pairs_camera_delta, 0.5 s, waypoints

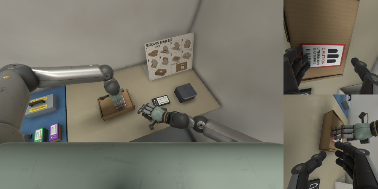R 8 106 688, -75 -6 66, -36 -80 -48, 20, tips 0 -19 145, 23 18 147, 0 18 147, -23 18 146. L -168 21 806, -7 27 96, -36 -90 23, 103, tips 0 59 145, 23 -71 144, 0 -62 146, -23 -58 146. Base. Head 0 60. Camera 813, 0 -50 -87

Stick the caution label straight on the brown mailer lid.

R: position x=+0 y=-1 z=+1 rotation rx=-0.1 ry=+0.1 rz=+0.0 grip=+1 thumb thumb_x=+0 thumb_y=+0 thumb_z=+0 index index_x=+0 index_y=+0 index_z=+0 middle middle_x=+0 middle_y=+0 middle_z=+0 ring ring_x=+0 ring_y=+0 ring_z=+0 | L: position x=-22 y=-49 z=+33 rotation rx=+1.0 ry=-0.2 rz=+0.3 grip=-14 thumb thumb_x=+0 thumb_y=+0 thumb_z=+0 index index_x=+0 index_y=+19 index_z=+4 middle middle_x=+0 middle_y=+7 middle_z=+2 ring ring_x=+0 ring_y=-1 ring_z=+1 | base forward=+0 left=+0 turn_left=+0.0
